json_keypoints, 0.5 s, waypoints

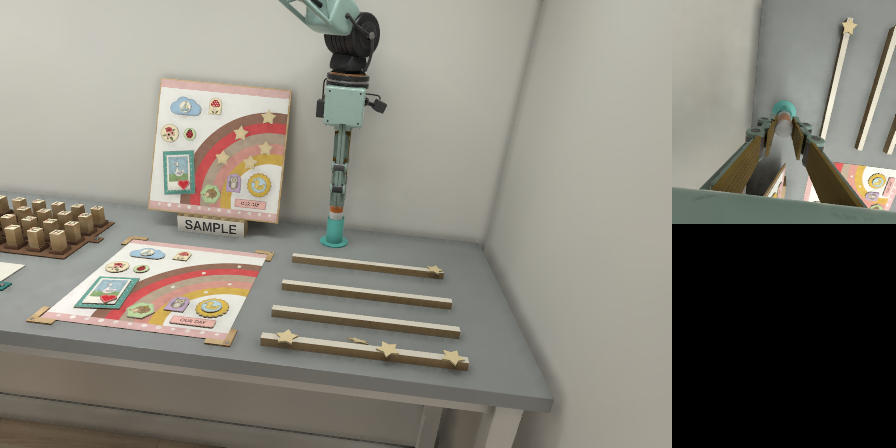R 787 -655 125, 0 0 -100, -100 2 0, 29. Camera -198 -687 464, 92 3 -39, 6 -99 8
{"arm": {"points": [787.2, -655.4, 244.9, 811.6, -656.0, 124.9, 762.5, -655.0, 124.9]}}

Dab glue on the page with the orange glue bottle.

{"arm": {"points": [786.5, -656.0, 238.9, 820.2, -656.1, 119.0, 753.9, -654.9, 118.8]}}
